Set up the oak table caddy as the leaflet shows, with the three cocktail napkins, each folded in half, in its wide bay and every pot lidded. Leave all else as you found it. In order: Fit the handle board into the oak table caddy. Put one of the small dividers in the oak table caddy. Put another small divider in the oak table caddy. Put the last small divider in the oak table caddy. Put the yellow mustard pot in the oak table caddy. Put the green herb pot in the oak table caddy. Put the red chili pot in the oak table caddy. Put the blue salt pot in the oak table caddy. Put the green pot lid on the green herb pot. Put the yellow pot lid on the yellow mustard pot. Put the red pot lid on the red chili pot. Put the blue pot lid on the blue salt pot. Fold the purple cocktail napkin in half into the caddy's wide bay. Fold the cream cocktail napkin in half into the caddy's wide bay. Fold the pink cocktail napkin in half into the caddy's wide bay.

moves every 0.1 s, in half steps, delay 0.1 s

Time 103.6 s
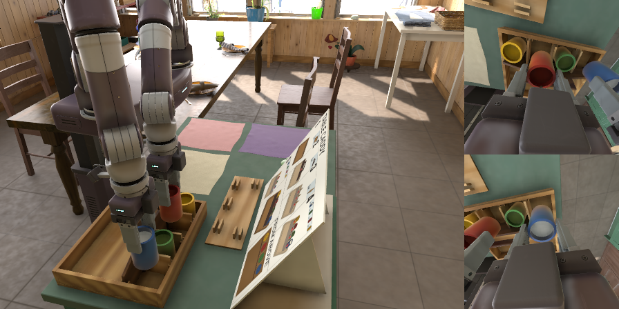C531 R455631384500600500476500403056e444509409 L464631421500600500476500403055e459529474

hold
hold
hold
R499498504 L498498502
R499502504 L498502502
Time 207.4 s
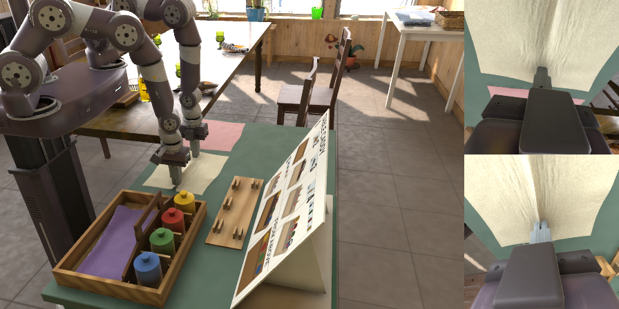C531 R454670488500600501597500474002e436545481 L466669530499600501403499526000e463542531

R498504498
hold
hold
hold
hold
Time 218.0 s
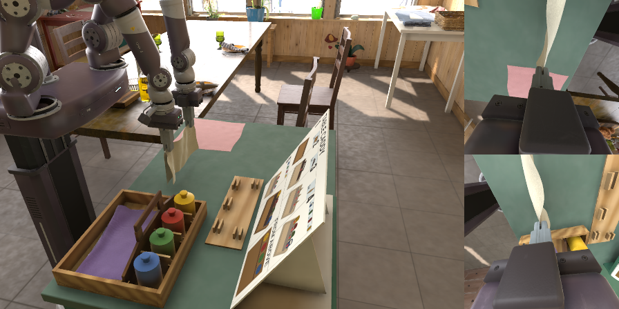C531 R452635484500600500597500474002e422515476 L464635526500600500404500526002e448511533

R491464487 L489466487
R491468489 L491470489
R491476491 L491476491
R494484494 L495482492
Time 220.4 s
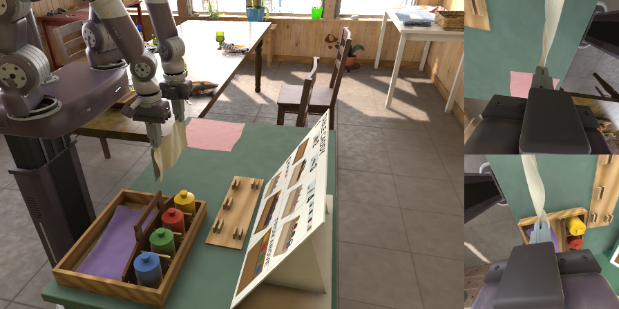C531 R446623469500600501597500474002e413505466 L458623511500600500404500526002e435502527

R479496431 L479496431
R479498431 L481498429
R481498431 L479498429498500502500
R481498429 L479498429
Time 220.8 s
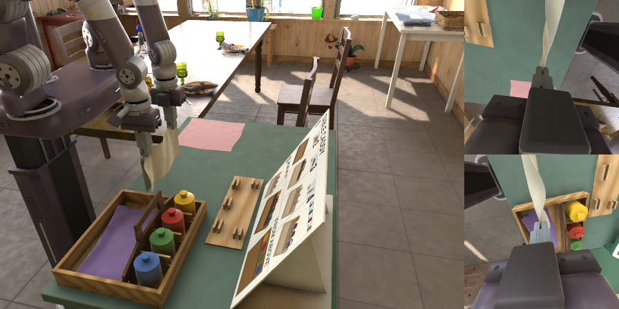C531 R442623455500600501597500475002e410503458 L454623497500600500403500525002e431503519

R480498427 L479498429
R480498427 L478498427
R480498427 L480498427
R482500427 L482498427
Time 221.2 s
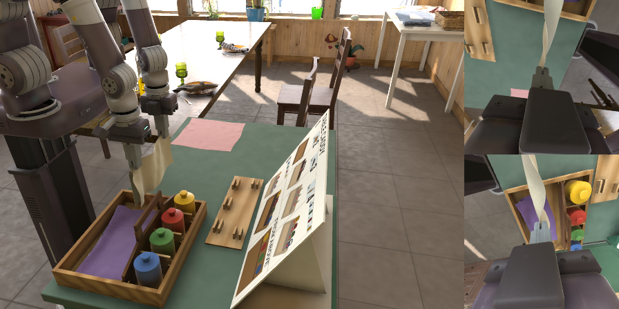C531 R439623440500600501597500475002e408503451 L450623481500600500403500525002e428505511

R485500429 L483500431
R485500429 L485500431
R485498429 L485500431
R487498429 L485500431
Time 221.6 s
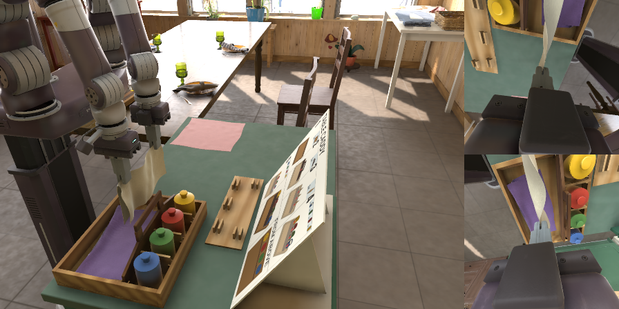C531 R435623422500600501597500475002e406504440 L446623464500600501403500525002e424511501

R487500429 L487500431
R487502431 L487500433
R489502433 L489504435
R493506438 L493506440
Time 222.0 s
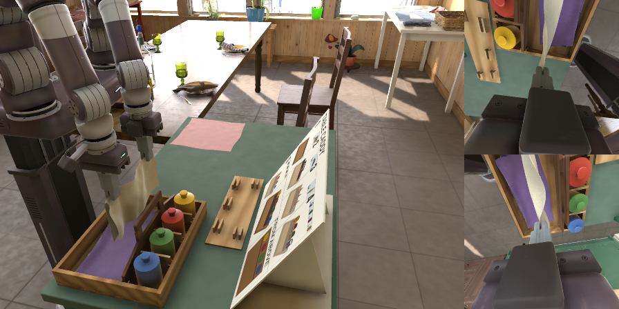C531 R433623409500600501597500475002e405506434 L444623451500600500403500525002e423515496

R498508448 L496508448
R501508462498498500500 L499508462
R502506474 L500508476
R501504486 L501504490
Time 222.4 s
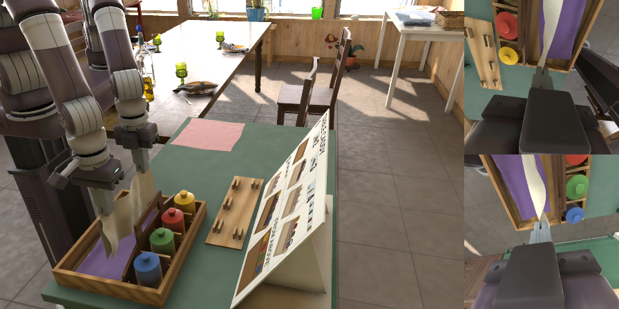C531 R433626399500600500597500475002e406509427 L444626441500600500403500525002e422523490

L500502498
L500498500
hold
hold
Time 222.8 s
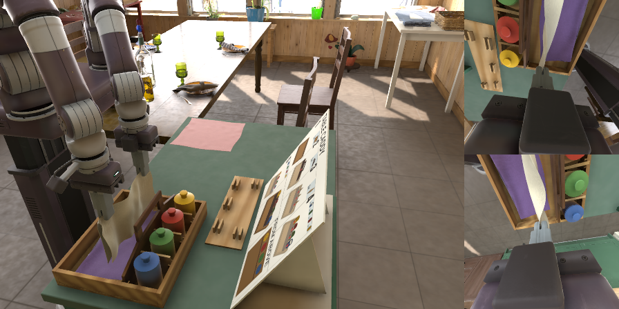C531 R433626398500600500597500475002e406510426 L444626440500600500403500525002e422524489

hold
hold
hold
R498496504 L498498506
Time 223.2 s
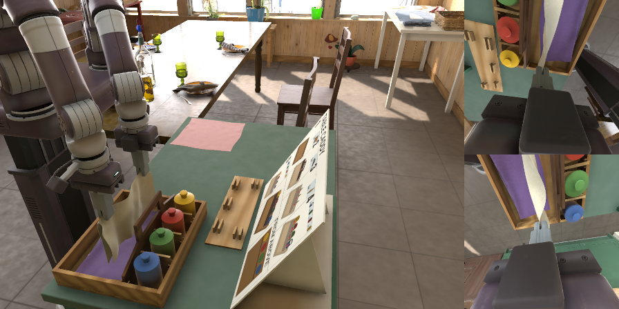C531 R433626397500600500597500475002e406510426 L444626439500600500403500525002e422524489

hold
R498498504
hold
hold
hold
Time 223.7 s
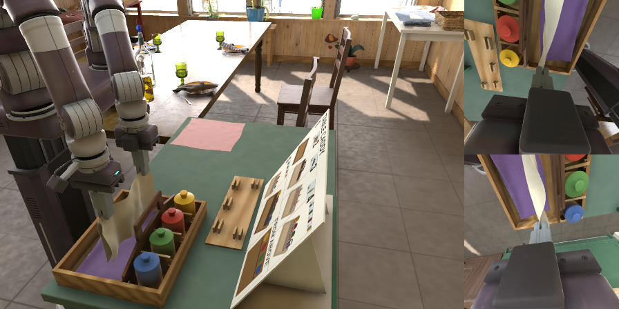C531 R433626398500600500597500476002e406510426 L444626440500600500403500525002e422524489

R500498502 L498500502
R502500502 L500502502
R506506502 L506506502
R512512499 L512512499
R516518499 L516518499
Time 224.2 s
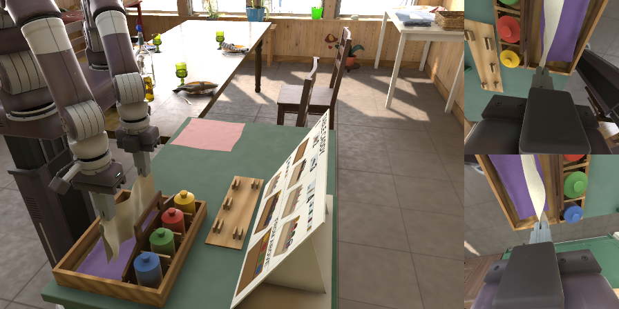C531 R434627398500600500597500476002e407511426 L445627440500600500403500525002e423525489

R518520497 L518522499
R516522497 L518522499
R516522499 L516522499
R510524501 L510524499
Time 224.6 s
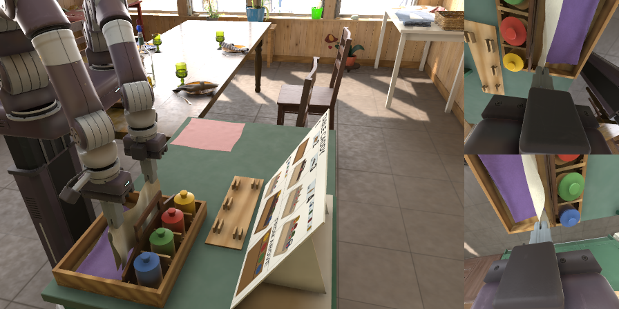C531 R438632396500600500597500475002e411515424 L449632439500600500403500525002e425530488

R504526502 L502526500
R494526502 L494528504
R486524505 L486526505
R482520505 L481522508
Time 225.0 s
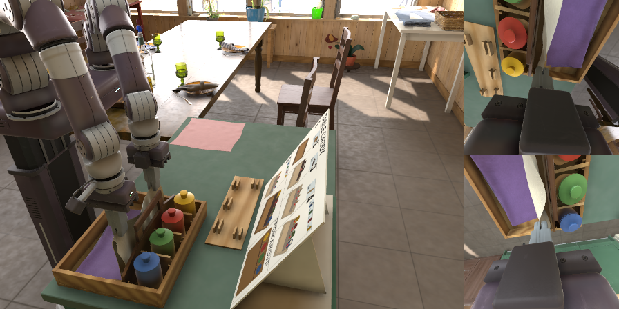C531 R439638396500600500597500476002e413519422 L450638439500600500403500525002e427534486

R479520508 L477520508
R475518508 L477518508
R473518510 L475518510
R473516510 L473516508
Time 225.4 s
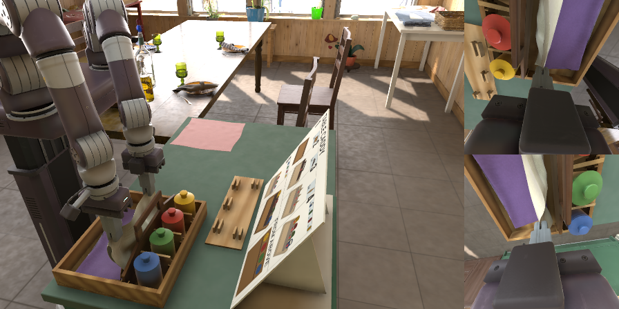C531 R434643397500600500597500476002e413522420 L445643440500600500403500525002e425536485

R475516508 L473516508
R475516508 L475516508
R473518510 L475516510
R475516508 L475516510
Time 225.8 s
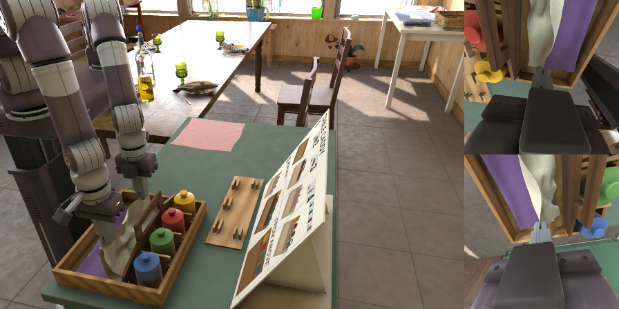C531 R429647399500600500597500475002e412524419 L440647441500600500403500525002e423537484

R475516508 L475516508
R477518508 L475518508
R477518508 L477520508
R477520508 L477522508
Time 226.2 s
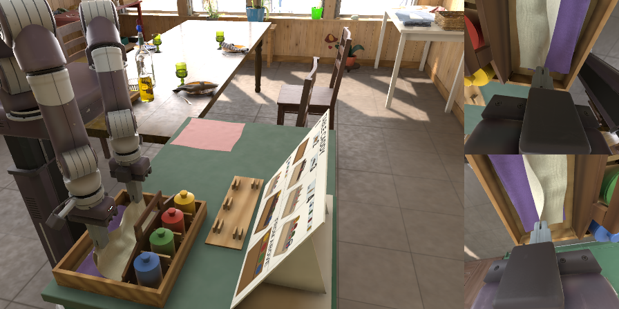C531 R423651400500600500597500475002e410527416 L434652442500600500403500525002e420539482

R477522508 L477522508
R479522508 L477522508
R479522508 L479522508
R481522507 L481522507
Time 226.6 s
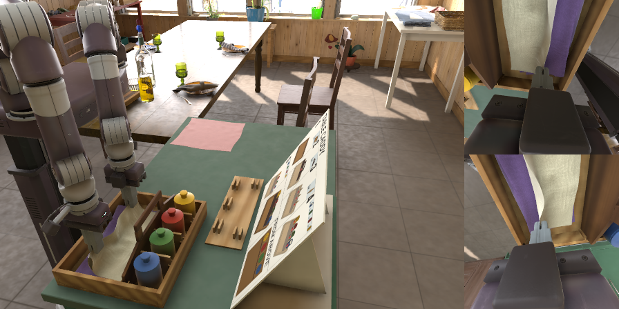C531 R419656401500600500597500475002e409529415 L430656444500600500403500525002e418541481

R482522505 L482522505
R484520505e492522497 L484522505e496512494
R486518505e492520499 L486518505
R490510505e492514503 L490510505e496508494
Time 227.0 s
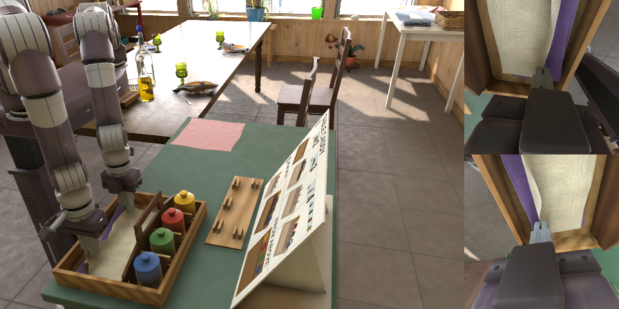C531 R416661402500600500597500475002e408534413 L427661444500600500403500525002e416544480

R494504504e494506502 L494504504
Re496504502
L498500502
hold
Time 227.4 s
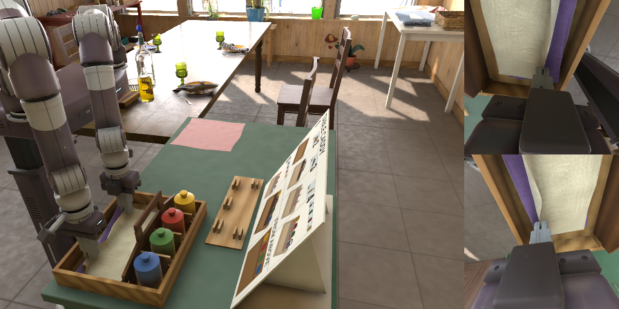C531 R415662402500600500597500475002e407536414 L426662445500600500403500525002e416545479

hold
R498498502500500500514 L498498502500498500514
hold
hold
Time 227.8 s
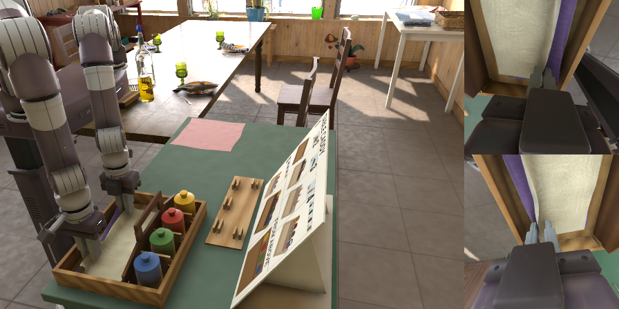C531 R415662402500600500597500475016e407536414 L426662445500600500403500524016e416545479

hold
hold
R496498502 L498498502
L494498502
R494498504 L492498503
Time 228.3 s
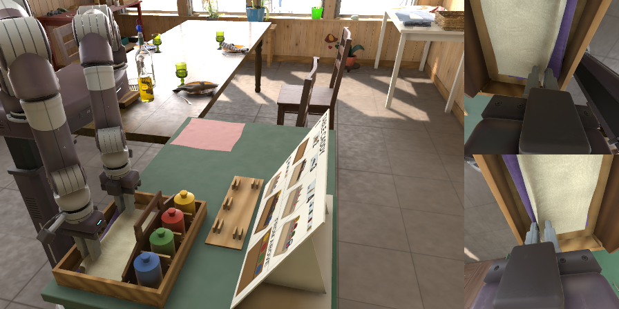C531 R415662402500600500597500475016e407536414 L426662445500600500403500524016e416545479

R492498505 L492498505
R490496505 L492496505
R492492503 L492492505
R494484502 L494486504
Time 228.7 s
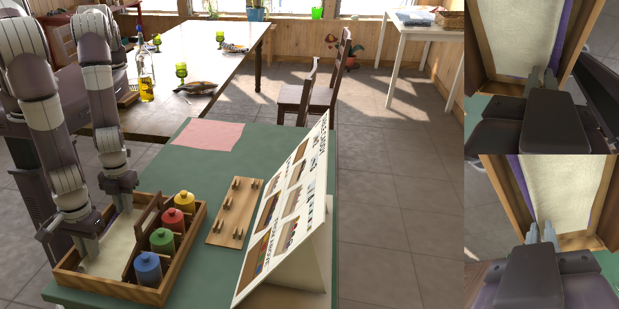C531 R413662403500600500597500476016e406535414 L424662445500600500403500524016e415545479

R496476502 L496478504
R496466504 L496466502
R498458502 L498456502
R502446502 L502446502
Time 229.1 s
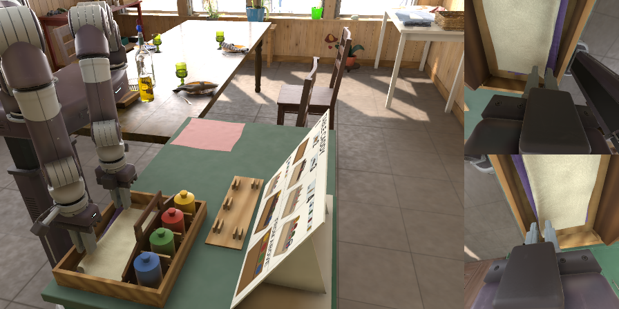C531 R413656403500600500597500475016e405531415 L424657445500600500403500524016e414541480

R506436502 L506438502
R510432499 L510434499
R508440501 L510440501
R506464502 L506462500
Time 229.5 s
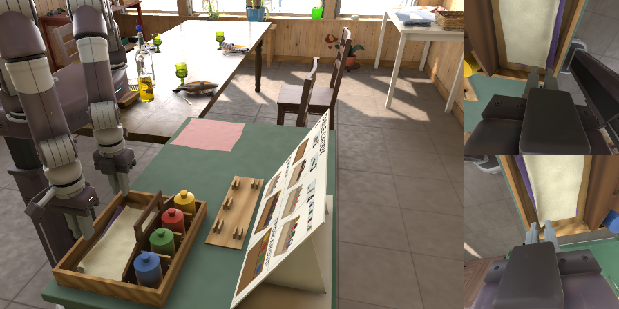C531 R415644402500600499597499475016e402521420 L425644445500600500403500524016e414531484

hold
hold
L498500502
R498498502
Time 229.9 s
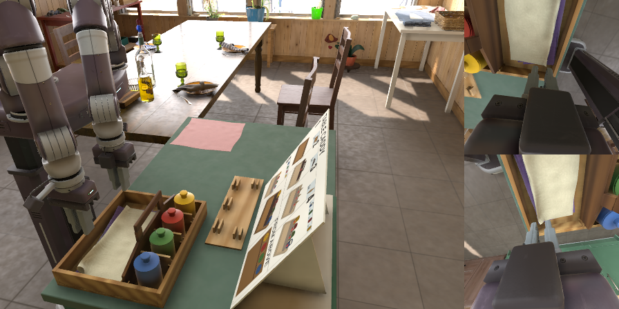C531 R415641402500600500597500475016e401517422 L426641444500600500403500524016e414528485

hold
L498498504
R500498506500500500505 L500498506500500500505
R505498514 L505498516
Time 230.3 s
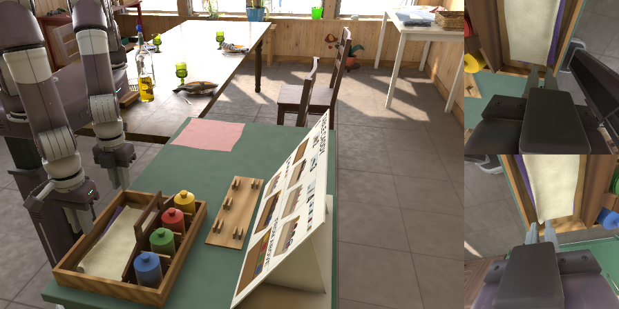C531 R415641403500600500597500475017e401517422 L426641445500600500403500524021e414528485

R508498525500500500513 L510498527500500500510
R515498545 L516498547
R523496564500500500513e517496539 L523498566500500500511e509488509
R530496580 L530498580
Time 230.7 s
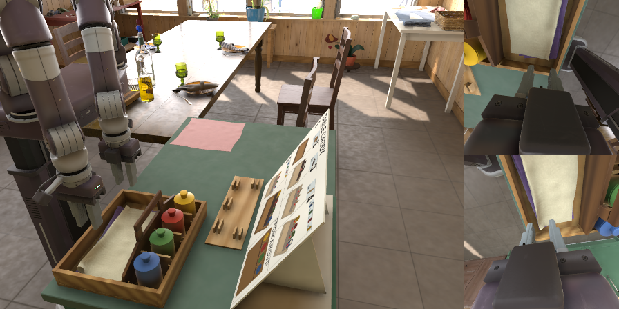C531 R418641409500600500597500475043e403517425 L429641452500600500403500524042e416526487

R533498590500500498510 L533498586500502500510
R535498592 L535498592
R535498594500500500505 L535498594500500498506
R535500594 L535500596
